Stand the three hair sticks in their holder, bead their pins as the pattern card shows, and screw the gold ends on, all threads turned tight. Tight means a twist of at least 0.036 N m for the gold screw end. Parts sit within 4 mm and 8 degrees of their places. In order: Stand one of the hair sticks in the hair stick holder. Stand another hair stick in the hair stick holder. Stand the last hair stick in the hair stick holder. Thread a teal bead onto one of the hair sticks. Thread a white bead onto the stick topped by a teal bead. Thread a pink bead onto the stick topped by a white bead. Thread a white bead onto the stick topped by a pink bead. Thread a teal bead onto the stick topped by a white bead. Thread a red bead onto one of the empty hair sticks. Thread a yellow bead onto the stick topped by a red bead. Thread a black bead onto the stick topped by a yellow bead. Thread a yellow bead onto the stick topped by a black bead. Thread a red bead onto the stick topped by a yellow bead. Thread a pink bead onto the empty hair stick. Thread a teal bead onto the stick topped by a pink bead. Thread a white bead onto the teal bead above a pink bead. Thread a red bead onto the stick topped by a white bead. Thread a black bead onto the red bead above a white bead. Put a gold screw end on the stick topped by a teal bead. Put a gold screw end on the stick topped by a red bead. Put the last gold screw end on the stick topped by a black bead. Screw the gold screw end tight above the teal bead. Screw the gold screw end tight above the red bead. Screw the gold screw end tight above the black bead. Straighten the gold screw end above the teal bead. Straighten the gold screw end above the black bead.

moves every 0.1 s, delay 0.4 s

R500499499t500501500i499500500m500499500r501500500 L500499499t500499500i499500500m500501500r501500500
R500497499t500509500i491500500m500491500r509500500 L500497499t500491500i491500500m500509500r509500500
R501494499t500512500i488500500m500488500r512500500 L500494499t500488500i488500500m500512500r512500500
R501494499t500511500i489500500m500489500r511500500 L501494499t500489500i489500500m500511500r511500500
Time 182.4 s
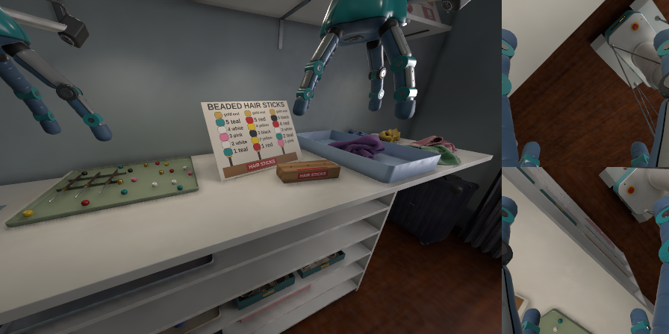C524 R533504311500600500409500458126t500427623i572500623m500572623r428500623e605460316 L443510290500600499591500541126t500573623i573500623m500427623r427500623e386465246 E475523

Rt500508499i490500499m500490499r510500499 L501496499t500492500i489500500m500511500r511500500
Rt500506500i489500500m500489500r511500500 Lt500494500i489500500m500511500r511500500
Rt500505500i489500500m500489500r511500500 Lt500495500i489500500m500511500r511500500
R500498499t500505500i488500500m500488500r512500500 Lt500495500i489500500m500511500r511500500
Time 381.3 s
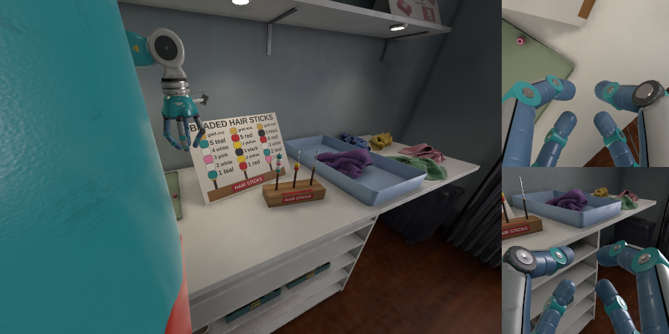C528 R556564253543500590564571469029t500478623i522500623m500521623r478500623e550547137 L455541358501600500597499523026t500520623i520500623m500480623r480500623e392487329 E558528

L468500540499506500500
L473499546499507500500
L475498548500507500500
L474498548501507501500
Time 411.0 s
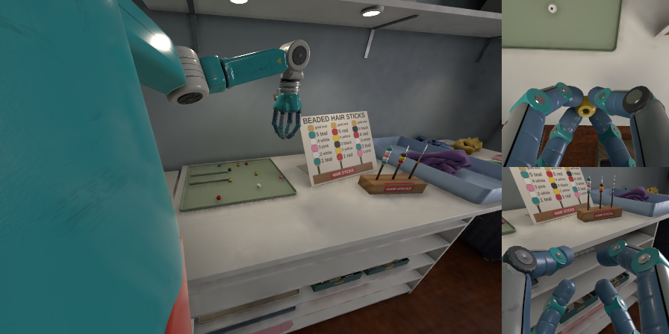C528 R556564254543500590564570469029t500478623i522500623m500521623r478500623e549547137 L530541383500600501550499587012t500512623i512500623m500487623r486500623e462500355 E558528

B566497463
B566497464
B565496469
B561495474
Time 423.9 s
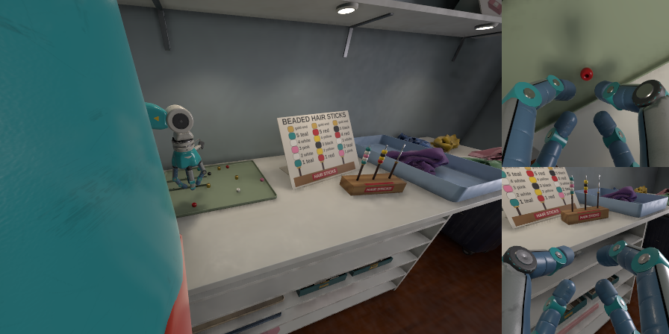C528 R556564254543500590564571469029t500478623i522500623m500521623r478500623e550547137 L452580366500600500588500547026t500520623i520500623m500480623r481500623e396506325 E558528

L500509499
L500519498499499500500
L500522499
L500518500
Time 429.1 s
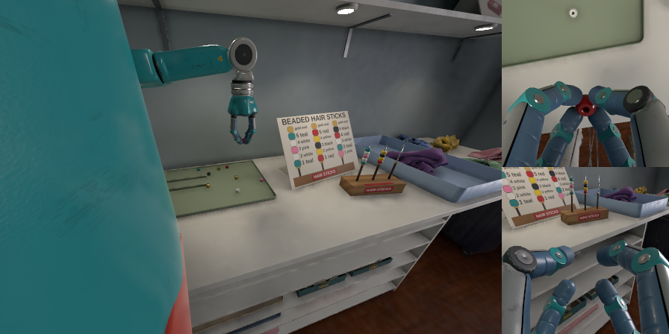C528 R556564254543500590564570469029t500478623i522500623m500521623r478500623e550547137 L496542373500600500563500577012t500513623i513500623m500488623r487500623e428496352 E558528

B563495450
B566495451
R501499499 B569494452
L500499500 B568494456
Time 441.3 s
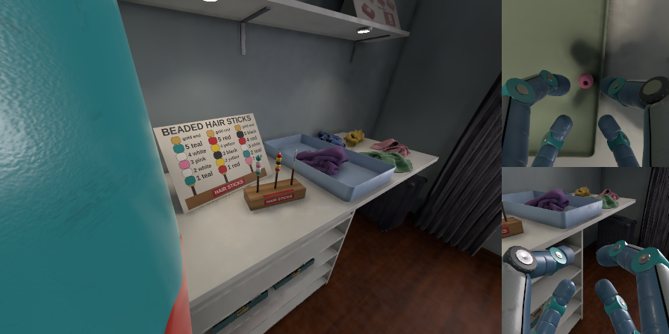C528 R556564254543500590564571469029t500478623i522500623m500521623r478500623e549547137 L412585364500600500523500597037t500525623i526500623m500475623r475500623e387516299 E558528

L494519495
L494521495
L496518497
L498517499
L500515500
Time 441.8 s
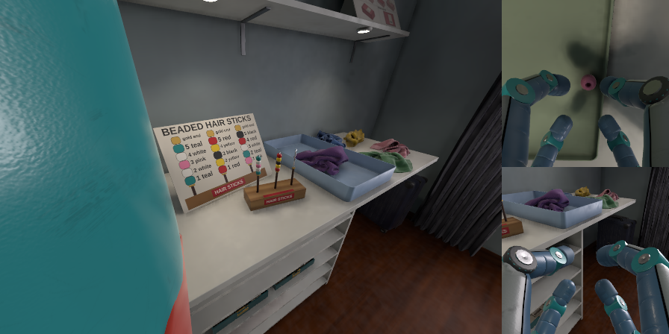C528 R556564254543500590564571469029t500478623i522500623m500521623r478500623e549547137 L411588363500600500523500597037t500525623i526500623m500475623r475500623e387516298 E558528

L500508500
hold
L500500500r499500500
hold
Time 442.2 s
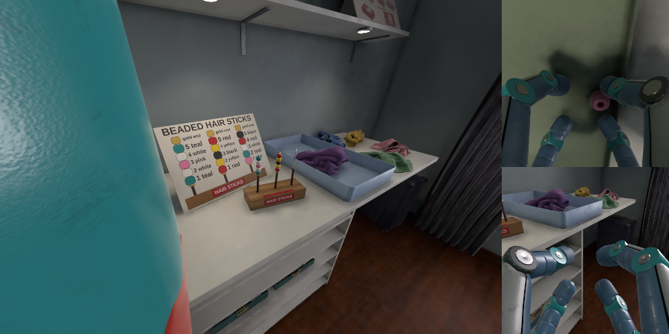C528 R556564254543500590564571469029t500478623i522500623m500521623r478500623e549547137 L410597362500600500523500597037t500525623i526500623m500475623r475500623e389519297 E558528

Lt500497500i496500500m500504500r504500500
L502500501t500496500i495500500
L503500502t500496500m500505500r505500500
L504500503t500496500i495500500m500505500r505500500
L504500503t500496500i495500500m500505500r505500500
Lt500496500i495500500m500505500r504500500
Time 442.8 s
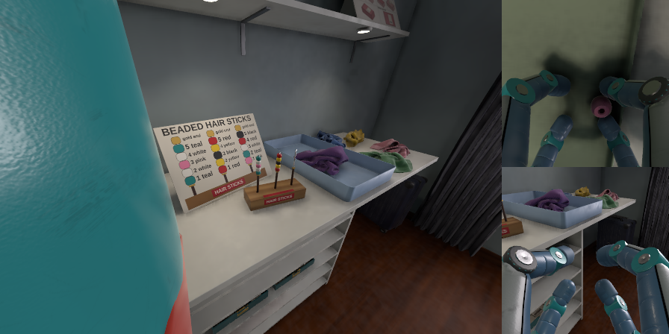C528 R556564254543500590564571469029t500478623i522500623m500521623r478500623e549547137 L410598362500600500523500597034t500524623i525500623m500476623r476500623e389520297 E558528

Lt500496500i495500500m500505500r504500500
Lt500496500i495500500m500505500r504500500
Lt500501500i495500500m500505500r499500500
Li494500500m500505500
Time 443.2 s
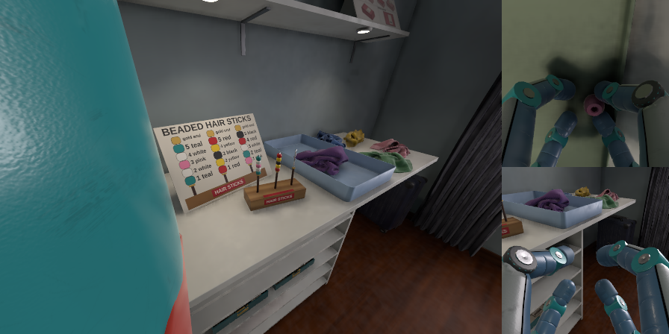C528 R556564254543500590564571469029t500478623i522500623m500521623r478500623e550547137 L411598363500600500523500597024t500519623i520500623m500481623r483500623e390521298 E558528

Li494500500m500505500
Li494500500m500505500
Li494500499m500506500
Li493500499m500506499
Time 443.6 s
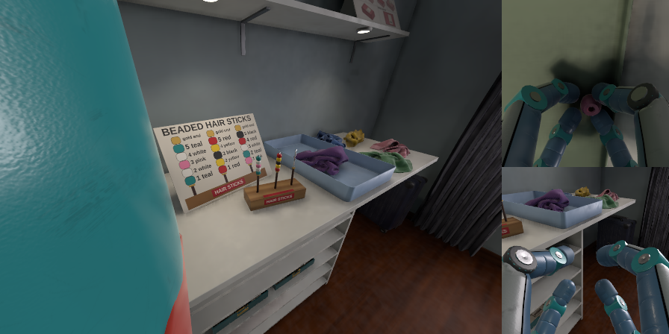C528 R556564254543500590564571469029t500478623i522500623m500521623r478500623e549547137 L411598363500600500523500597017t500518623i515500623m500487623r484500623e390521298 E558528

Li494500499m500504499
L501500500i494500499m500500499
L501497500t500498499i496500498m500504498r503500499
L501483500t500495498i492500495m500509495r507500497e496496497
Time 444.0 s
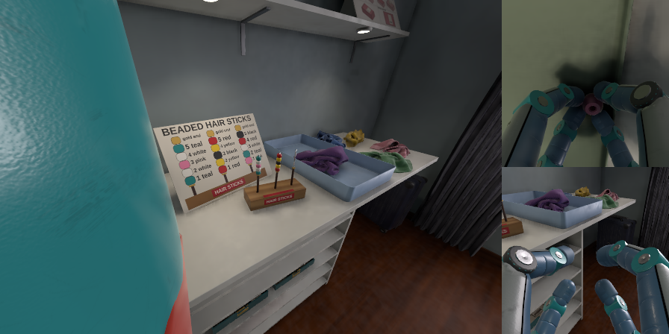C528 R556564254543500590564571469029t500478623i522500623m500521623r478500623e549547137 L411598363500600500523500597014t500519623i510500624m500492624r483500623e390521299 E558528

L500466500m500509496e491489497
L500453499500501500500e486481498
L500446499i495500497m500506497e485477499
L500444500500501500500
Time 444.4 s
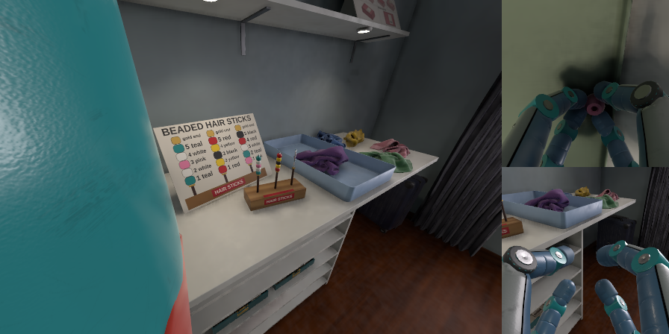C528 R556564254543500590564571469029t500478623i522500623m500521623r478500623e550547137 L411597363500600500523500597013t500519623i508500624m500493623r483500623e390520298 E558528

L500445500
L500444500500501500500
L503445500
L512448499499501500500
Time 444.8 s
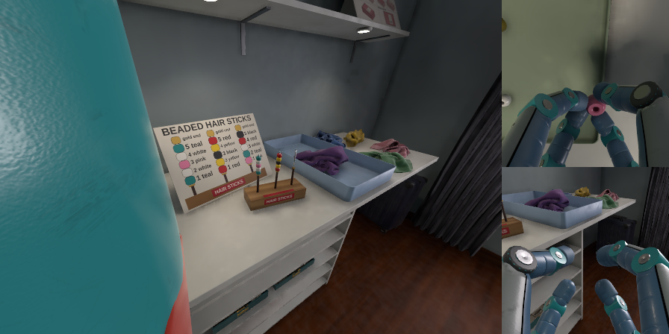C528 R556564254543500590564571469029t500478623i522500623m500521623r478500623e550547137 L411576363500600500524500597010t500518623i506500622m500495623r484500623e385513297 E558528

L524455497499502500500
L539469496500503500500e505495520
L549483496500503500500e511503526
L553494496499503500500i496501498r506501497
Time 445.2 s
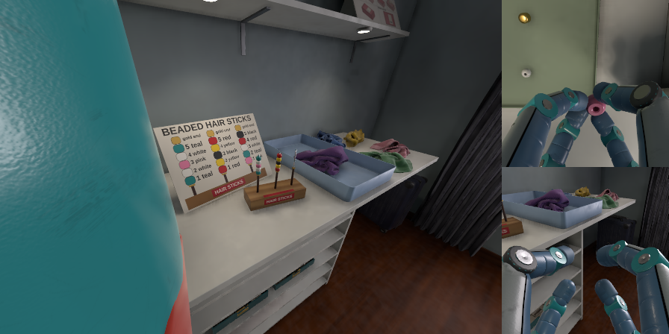C528 R556564254543500590564571469029t500478623i522500623m500521623r478500623e550547137 L412553363500600501525499597010t500518623i506500622m500495623r484500622e380503298 E558528

L555498496500503500500e516496535
L554499495500502500500e516488537
L555498494500502499500e522490539
L555499495500502499500t500495498i495501498r506501498
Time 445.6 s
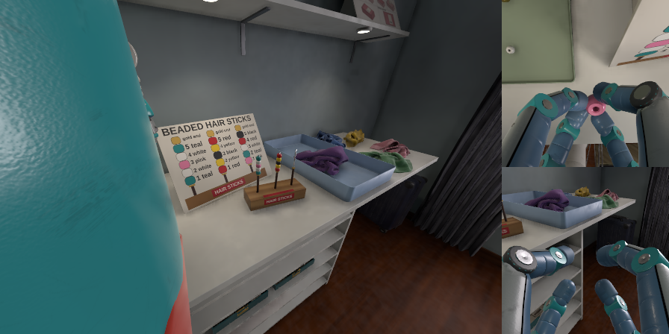C528 R556564254543500590564571469029t500478623i522500623m500521623r478500623e549547137 L430542361500600500529500596010t500518623i506500622m500495623r484500622e381499307 E558528

L554499496500503499500i496501498r506501498
L555499497500503500500i495501498r506501498
L555498500500503500500i495501498m499506497r506501498
L553498505500503499500i496501497m499506497r506501497
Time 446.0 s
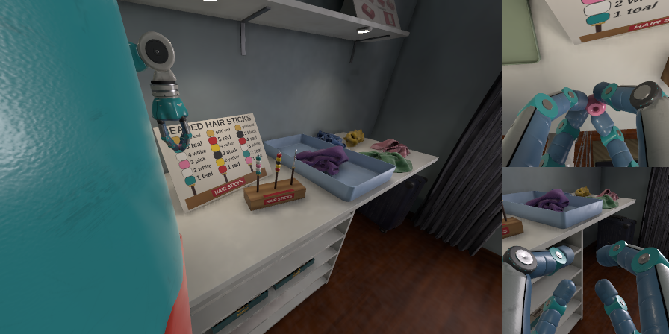C528 R556564254543500590564571469029t500478623i522500623m500521623r478500623e549547137 L453542359499600500532500595010t500518623i507500623m500495623r484500622e389496323 E558528

L553498510500503499500i496501497m499506497r506501497e547507529
L552498514500504499500i496501498m499506497r506501497e550514524
L553498517500504499500i496501498m499506497r506501498e552508522
L552498518500504499500i496502498m499506497r506502498e551502519
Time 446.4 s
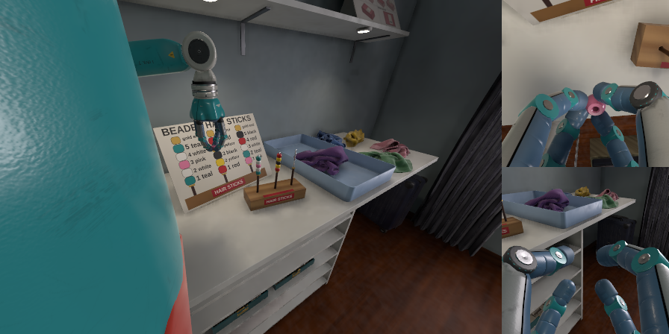C528 R556564254543500590564571469029t500478623i522500623m500521623r478500623e549547137 L477542358499600500537500593010t500518623i506500623m500495623r484500623e405494340 E558528

L551498519500504499500i495502498m499506497r506502498
L551498519500504499500i496502498m499506497r506502497
L551498519500504499500i496502498m499506497r506502497
L551498519501504500500i496502498m499506497r506502497
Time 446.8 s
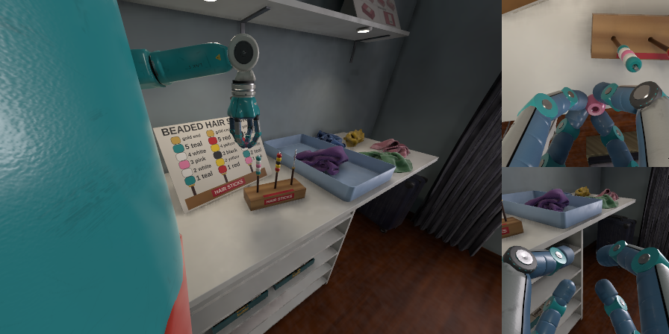C528 R556564254543500590564571469029t500478623i522500623m500521623r478500623e549547137 L500542365499600500542500591010t500518623i507500623m500494623r484500623e427497351 E558528

L551498518501504500500i496502498m499506497r506502497
L547498517501504499500i496502498m499506497r506502497
L539499514500503499500i496502498m499506497r506502498
L523499508i496502498m499506497r506502498
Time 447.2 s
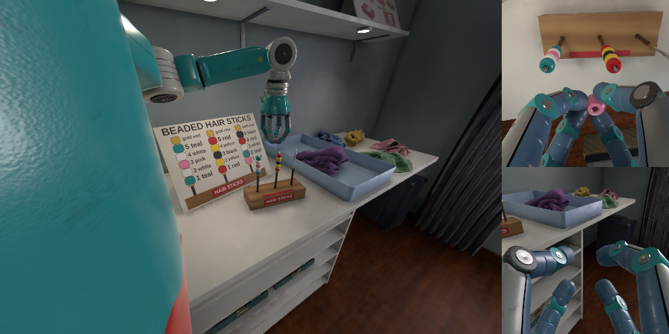C528 R556564254543500590564571469029t500478623i522500623m500521623r478500623e549547137 L522542373499600499547501588010t500518623i507500623m500494623r484500622e450499356 E558528

L507498503i496502498m499506497r506502498
Li496502498m499506497r506502497
L499498500501500499500i496502498m499506497r507502497
Li496502498m499506497r506502497
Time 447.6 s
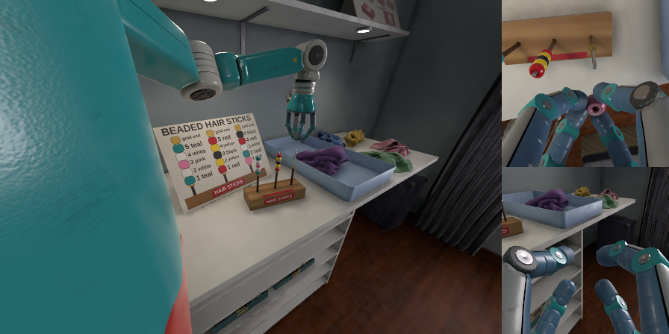C528 R556564254543500590564571469029t500478623i522500623m500521623r478500623e549547137 L541542379499600499551501586010t500518623i507500623m500494623r484500623e472497355 E558528

L499501500i496502498m499506497r506502497
L495510505i496502498m499506497r506502497
L491519508i496502498m499506497r506502497
L493518506i496502498m499506497r506502498
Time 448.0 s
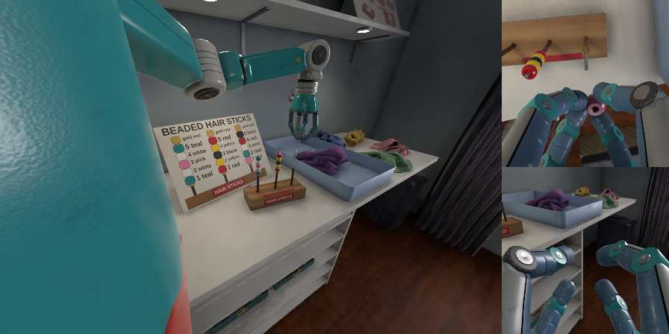C528 R556564254543500590564571469029t500478623i522500623m500521623r478500623e549547137 L541542380500600500552500586010t500518623i507500623m500494623r484500623e474497354 E558528

L497511502i496502498m499506497r506502498
L500507500i496502498m499506497r506502498
L499507500i496502498m499506497r507502497
L499507500i496502498m499506497r507502497
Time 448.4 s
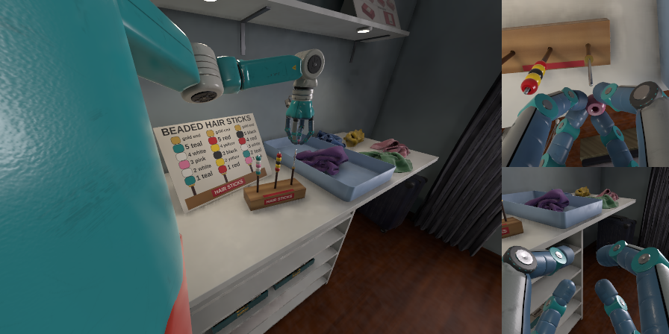C528 R556564254543500590564571469029t500478623i522500623m500521623r478500623e549547137 L539548382500600500551500586010t500518623i507500623m500494623r484500622e473499354 E558528

L499506499i496502498m499506497r507502497
Li496502498m499506497r506502497
Li496502498m499506497r506502497
Li496502498m499506497r506503497
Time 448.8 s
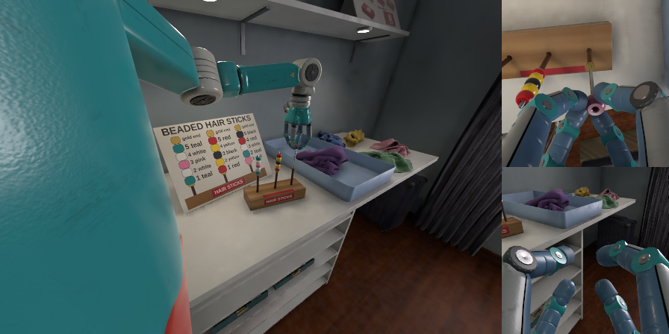C528 R556564254543500590564571469029t500478623i522500623m500521623r478500623e549547137 L539551383500600500551500586010t500518623i507500623m500494623r484500623e473500354 E558528

L500499500i496502498m499506497r506503497
Li496502498m499506497r506503497
L500500500i496502498m499506497r506503497
L500510500i496502498m499506497r506503498
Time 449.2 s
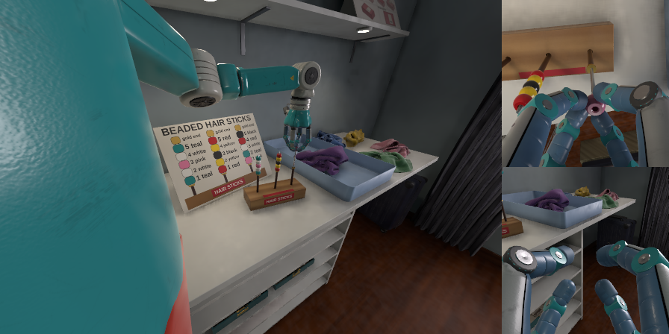C528 R556564254543500590564571469029t500478623i522500623m500521623r478500623e549547137 L539553382500600500551500586010t500518623i507500623m500494623r484500622e473501353 E558528

L500522499i496502498m499506497r506503498
L499528499i496502498m499506497r506503498
L499528500i496502498m499506497r507503497
L500524500i496502498m499506497r507503497
L500518500i496502498m499506497r507503497
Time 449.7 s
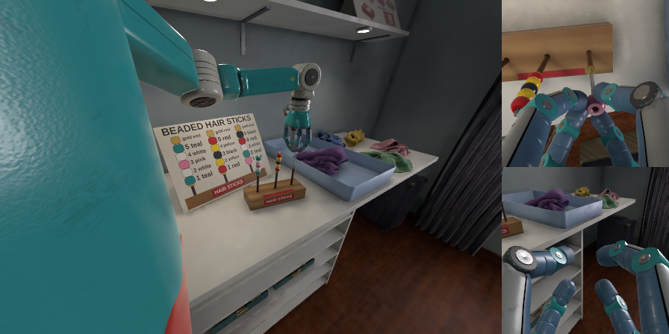C528 R556564254543500590564571469029t500478623i522500623m500521623r478500623e549547137 L539555383500600500552500586010t500518623i507500623m500495623r484500622e473502353 E558528

L500509499i496502498m499506496r506503497
Li496502498m499506496r506503497
Li496502498m499506497r506503497
Li496502498m499506497r506503497
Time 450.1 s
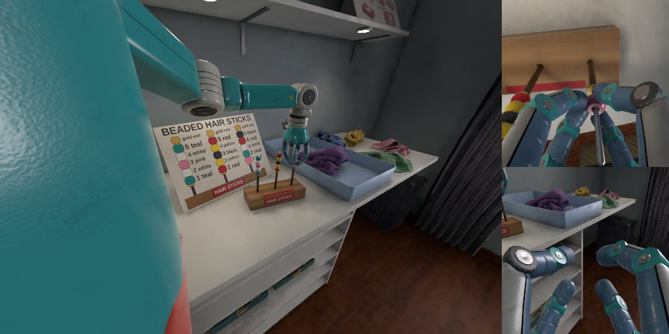C528 R556564254543500590564571469029t500478623i522500623m500521623r478500623e549547137 L539567382500600500552500586010t500518623i507500623m500494623r484500623e474506351 E558528

Li496502498m499506497r506503497
Li496502498m499506497r506503497
L499499500i496502498m499506497r506503498
Li496502498m499506497r506503498
